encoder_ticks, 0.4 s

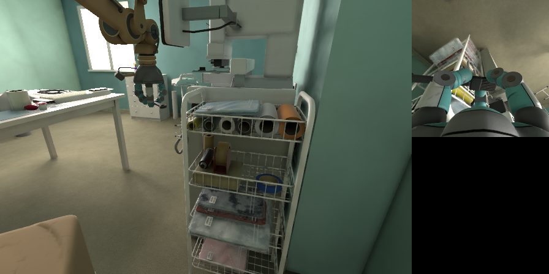R joints 44 30 111 2 87 -31, 476 -411 990, 7 -1 -100, 97 -22 7, 33, tips 0 -27 119, 20 12 119, -26 15 120. Torso joints 13. Camera -250 -277 1121, 84 -41 -36, -44 -90 0
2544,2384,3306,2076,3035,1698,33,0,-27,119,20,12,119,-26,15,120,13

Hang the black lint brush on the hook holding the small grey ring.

2491,2473,3341,2013,3098,1456,18,0,-23,117,16,8,117,-18,10,116,13
